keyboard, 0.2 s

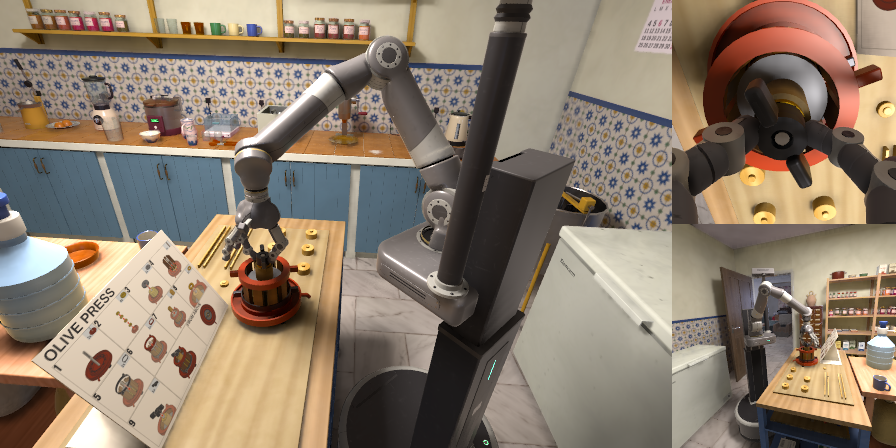R -192 554 791, 0 100 0, -97 0 26, 29, tips 0 -29 175, 30 94 176, 0 23 177, -30 95 176. Base. Camera 758, 1 49 87, 100 -3 0

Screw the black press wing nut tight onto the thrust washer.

> r1 x15 thumb 0 -11 5 middle 0 16 10
